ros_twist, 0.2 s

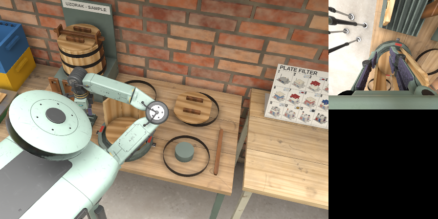R 442 240 258, 0 1 -100, 83 56 1, 33. Base. Camera -174 -586 1423, 56 36 -75, 57 -82 3

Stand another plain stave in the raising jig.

twist: {linear: {x: -0.093, y: 0.200, z: -0.016}, angular: {x: -0.02, y: -0.02, z: -0.51}}
gripper: {position: 0.033}
cmd_vel: {linear: {x: 0.000, y: 0.000}, angular: {z: 0.00}}
